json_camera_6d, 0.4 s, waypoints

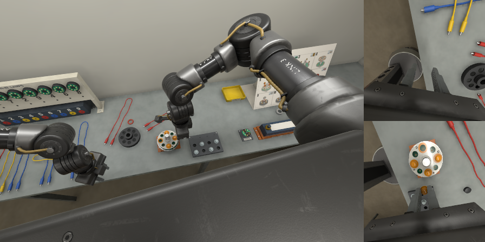R -5 62 694, 0 50 87, -19 -85 49, 16. L -333 222 647, 0 50 86, 20 -85 49, 38. Base. Head -15 60. Camera 1544, 0 -50 -87
{"right": {"position": [-0.005, 0.062, 0.694], "rotation": [-0.983, 0.161, -0.091, -0.185, -0.851, 0.491], "gripper": 0.016}, "left": {"position": [-0.333, 0.222, 0.647], "rotation": [-0.979, -0.174, 0.103, 0.202, -0.847, 0.492], "gripper": 0.038}, "base": [0.000, 0.000, 0.000], "head": [-0.263, 1.046]}

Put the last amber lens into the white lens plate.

{"right": {"position": [-0.091, 0.058, 0.689], "rotation": [-0.983, 0.160, -0.093, -0.184, -0.853, 0.488], "gripper": 0.013}, "left": {"position": [-0.333, 0.222, 0.647], "rotation": [-0.979, -0.174, 0.103, 0.202, -0.847, 0.492], "gripper": 0.038}, "base": [0.000, 0.000, 0.000], "head": [-0.262, 1.046]}
